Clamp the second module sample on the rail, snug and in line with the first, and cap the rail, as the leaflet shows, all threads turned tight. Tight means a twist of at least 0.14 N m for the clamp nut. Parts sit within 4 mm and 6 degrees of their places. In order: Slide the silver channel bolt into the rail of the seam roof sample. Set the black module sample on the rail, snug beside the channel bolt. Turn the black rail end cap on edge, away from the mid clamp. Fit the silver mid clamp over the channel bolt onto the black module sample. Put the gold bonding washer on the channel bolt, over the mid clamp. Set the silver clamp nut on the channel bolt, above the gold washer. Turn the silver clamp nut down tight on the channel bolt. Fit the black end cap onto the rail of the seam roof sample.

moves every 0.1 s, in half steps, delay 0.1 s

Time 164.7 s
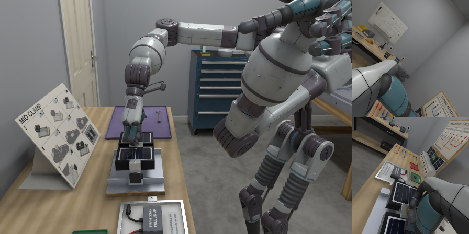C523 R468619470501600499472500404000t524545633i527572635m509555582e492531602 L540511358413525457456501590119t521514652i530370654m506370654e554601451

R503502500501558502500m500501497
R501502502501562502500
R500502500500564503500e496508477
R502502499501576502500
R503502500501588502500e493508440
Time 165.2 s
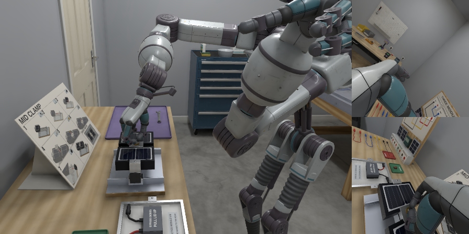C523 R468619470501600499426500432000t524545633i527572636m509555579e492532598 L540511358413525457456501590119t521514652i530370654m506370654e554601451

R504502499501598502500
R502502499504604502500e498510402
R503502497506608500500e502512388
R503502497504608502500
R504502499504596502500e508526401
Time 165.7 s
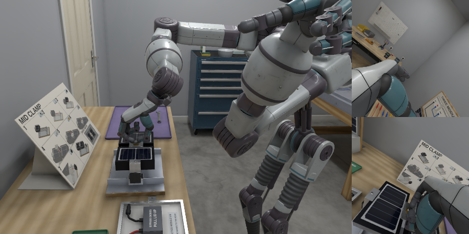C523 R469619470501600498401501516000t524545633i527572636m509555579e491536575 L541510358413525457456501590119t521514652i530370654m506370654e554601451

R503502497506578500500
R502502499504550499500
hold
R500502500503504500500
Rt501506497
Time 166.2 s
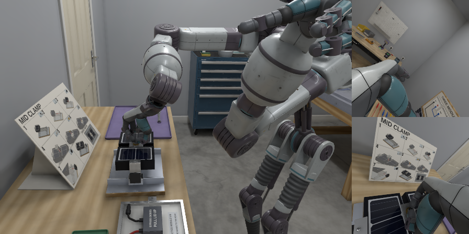C523 R469619470500600498420501560000t524545633i527572636m509555579e492540565 L540511358413525457456501590119t521514652i530370654m506370654e554601451

Rt501504498i501496497
R500502500500494500500t500502499i500498499
R500502500500484500500t500499500i500500501e498488513
R498502501500464500500i500501500
R498502501500446500500
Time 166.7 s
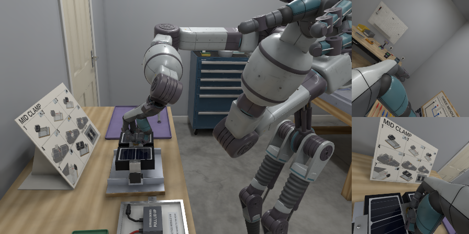C523 R469619470500600499416501554000t524544633i527572636m509555579e492538567 L540511358413525457456501590119t521514652i530370654m506370654e554601451

R498502501500426500500t500498500i500502499e493478569
R497500500497408500500t500497500i500502500
R497498500497396500500t500496500i499503500e496478603
R497500503497394500500t500498500m500500501
R498498501497398500500m500499507e504488594
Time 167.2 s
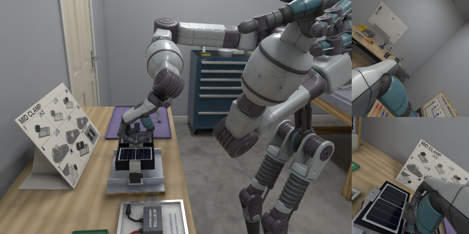C523 R469620470500600501402500481005t524541633i527576635m509555579e491533588 L540511358413525458456501590119t521514652i530370654m506370654e554601451

R497500500497404500500m500498509
R497496497496414498500m500498509e507476554
R497502500497426497500m499500507e506470532
R499498498497436497500m499501505
R499500498497442497500
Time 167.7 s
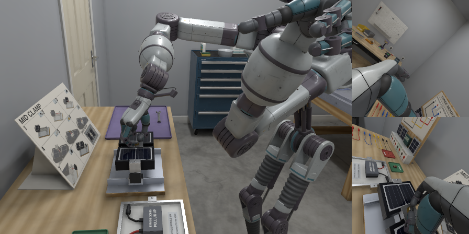C523 R469620470500600501443500418004t524540633i526577636m509554590e492527599 L540511358413525457456501590119t521514652i530370654m506370654e554601451

R497500500499446498500
R496496498497448500500m500500501
R497498497497448500500e498548510
R499502498497448497500e496584511
R500502500500444497500e498610504
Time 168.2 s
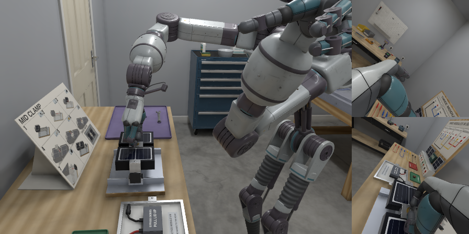C523 R468619469499600500488499401005t524540633i526577636m508554592e492536601 L541511358413525457456501590119t521514652i530370654m506370654e554601451

R500502500499436498500e502622487
R500498497499432498500e507618468
R500500497500420500500e509610437
R503504497500406500500
R503504497502398499500
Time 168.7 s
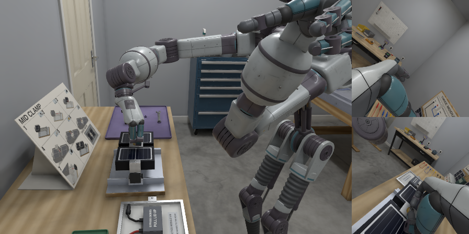C523 R468619469500600498550499413005t524540633i526577636m508554593e493564591 L540511358413525457456501590119t521514652i530370654m506370654e554601451

R502500496503396500500
R503500495503406500500e502480382
R503498497503424500500e503468402
R500498500504452502500
hold
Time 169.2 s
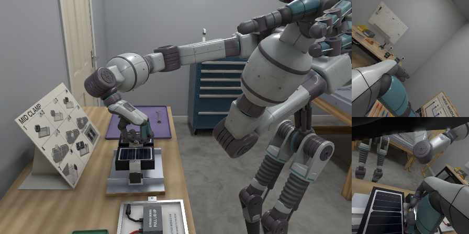C523 R469620469501600498597498475005t524540633i526577636m508554593e494561567 L540511357413525457456501590119t521514652i530370654m506370654e554601451

hold
R498500501501500502500
hold
Ri500499500
R502500499503504500500t500504500i501496500
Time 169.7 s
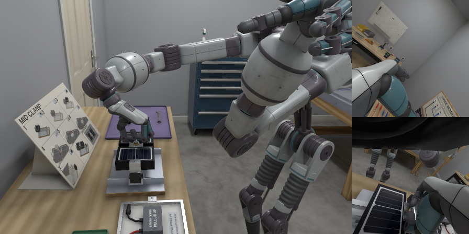C523 R469619469500600499598499479005t524540633i526577636m508554593e494560566 L540511358413525457456501590119t521514652i530370654m506370654e554601451

R500498497500512500500t500505500i501495500
R499500498500528500500i501495500
R497502503500544500500t500499500i500495500
R497502503500566500500t500499500i500498499e492506580
R498502504500590500500t501502498i500498498m500500498
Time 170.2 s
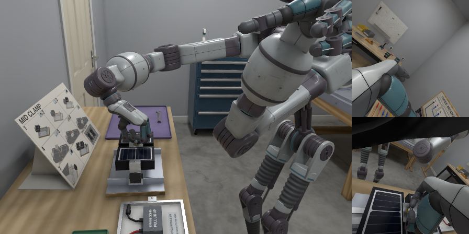C523 R468619468500600500590500456000t524543633i527571636m508554593e493562575 L540511357413525457456501590119t521514652i530370654m506370654e554601451

R498502504500602500500m500500496e498500620
R498500504497604500500t501505498i501496498e498474615
R498498501496592501500m500500496e497436595
R501500502496578501500i501495498m500500496e496418566
R501500502497568500500t501505499i501494498e497412542
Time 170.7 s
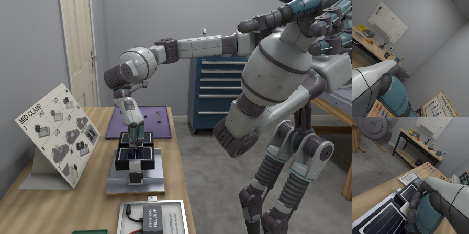C523 R468619469500600501526501404000t524544632i527572635m508554588e492551599 L540511358413525457456501590119t521514652i530370654m506370654e554601451

R501502502497562500500t501506498i501494497m501500496
R501502502497558500500i501493497m501500496e502436517
R501502502498556501500e503434503
R500502503500554500500t501507498m500500496
R501502502500556500500
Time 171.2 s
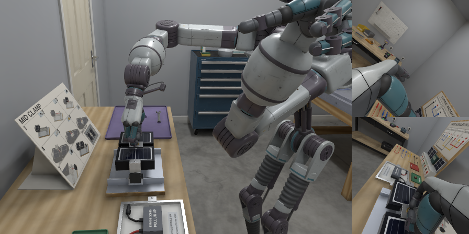C523 R468619469501600499473500404000t524544633i527571636m509554582e492534602 L540510358413525457456501590119t521514652i530370654m506370654e554601451

R501502502501560502500e498488489
R500502500501564502500t501507497i501493496m500501499
R500502500501566502500
R501502502501578502500e495510460
R501502502501590502500
